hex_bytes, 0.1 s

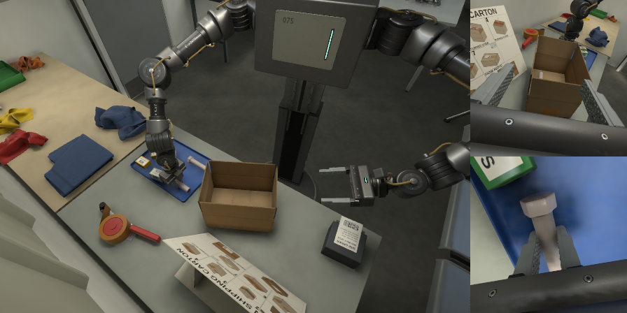R -297 923 599, 0 100 0, 57 -1 82, 23. L 236 620 380, -95 26 15, 16 0 99, 90. Base. Camera 941, -3 78 63, 100 4 0

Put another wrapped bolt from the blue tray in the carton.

7FF801727800800800FF28008008008008008002FB800800800
